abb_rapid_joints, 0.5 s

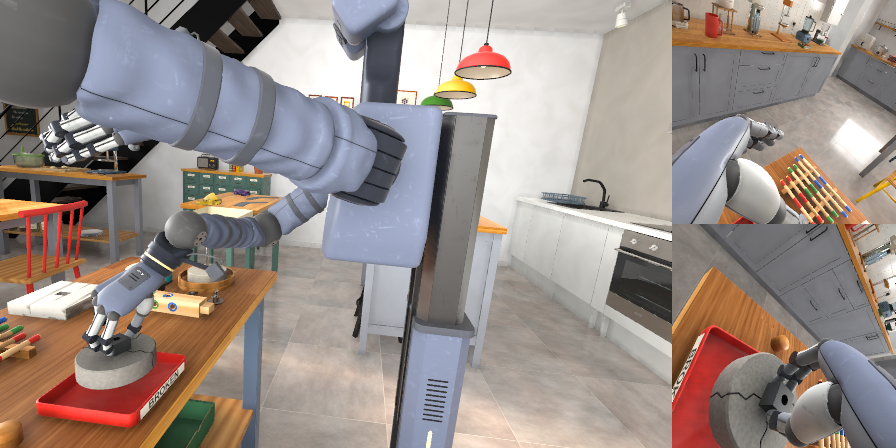R joints 50 -1 -75 92 27 -68 4, 462 185 95, 32 -9 -94, 28 96 1, 24, tips 15 27 124, 24 66 126, 7 66 125, -10 43 56, -22 42 51. L joints 106 50 -81 144 -127 115 -15, 472 194 431, 75 -30 -59, -37 -93 0, 96, tips 15 12 123, 21 -106 124, 4 -106 125, -13 -107 122, -28 -104 102. Torso joints 715. Base. Camera 54 682 436, 9 -98 -19, -99 -10 8
T_ROB_R: MoveAbsJ [49.7,-0.6,-74.9,91.9,26.5,-67.8,3.6], vmax, fine, tool0;
T_ROB_R: g_MoveTo 23.8;
T_ROB_R: Set_thumb [15.4,27.3,124.4];
T_ROB_R: Set_index [24.2,66.2,125.7];
T_ROB_R: Set_middle [6.6,66.0,125.3];
T_ROB_R: Set_ring [-10.2,42.9,55.7];
T_ROB_R: Set_little [-21.8,41.6,50.8];
T_ROB_L: MoveAbsJ [106.4,50.4,-80.6,143.5,-127.3,115.2,-14.6], vmax, fine, tool0;
T_ROB_L: g_MoveTo 96.0;
T_ROB_L: Set_thumb [15.0,12.0,123.1];
T_ROB_L: Set_index [21.1,-105.6,124.2];
T_ROB_L: Set_middle [3.9,-106.2,125.3];
T_ROB_L: Set_ring [-12.6,-106.9,121.5];
T_ROB_L: Set_little [-28.2,-104.4,102.2];
Set_torso [714.8];
Set_base [0.0,0.0,0.0];

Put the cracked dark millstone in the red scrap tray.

T_ROB_R: MoveAbsJ [47.0,-0.2,-76.7,89.1,23.9,-63.4,3.0], vmax, fine, tool0;
T_ROB_R: g_MoveTo 8.8;
T_ROB_R: Set_thumb [17.5,62.8,109.0];
T_ROB_R: Set_index [20.9,47.6,119.2];
T_ROB_R: Set_middle [5.0,48.1,117.3];
T_ROB_R: Set_ring [-10.6,42.4,56.1];
T_ROB_R: Set_little [-21.1,40.8,51.7];
T_ROB_L: MoveAbsJ [106.4,50.2,-80.5,143.7,-127.1,115.4,-14.4], vmax, fine, tool0;
